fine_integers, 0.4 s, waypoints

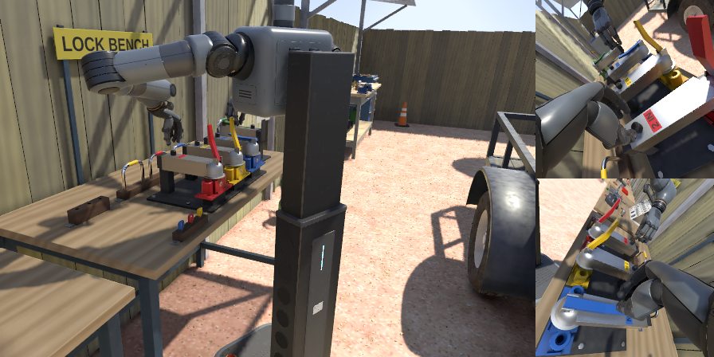R 519 -197 1108, 2 1 -100, -9 100 1, 6, tips 17 36 124, 24 58 125, 6 58 125, -14 58 120. L 455 164 1086, 3 -2 -100, -45 89 -3, 31, tips 17 -23 123, 26 -70 125, 6 -71 125, -15 -71 121. Base. Camera -841 856 1437, 70 -64 -33, -67 -75 3
51876,-19722,110822,-1336,31195,142,566,1668,3587,12355,2445,5764,12471,560,5843,12492,-1352,5751,12039,45509,16361,108612,-7143,30344,-470,3141,1719,-2258,12348,2565,-7032,12469,560,-7065,12466,-1470,-7065,12098,0,0,0

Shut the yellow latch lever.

42790,-20932,113774,-6648,30620,159,565,1639,3631,12330,2440,5784,12477,560,5811,12429,-1360,5758,12037,45430,16347,108654,-7140,30330,-463,3104,1712,-2293,12342,2545,-7027,12471,560,-7042,12495,-1512,-7124,12097,2,0,1
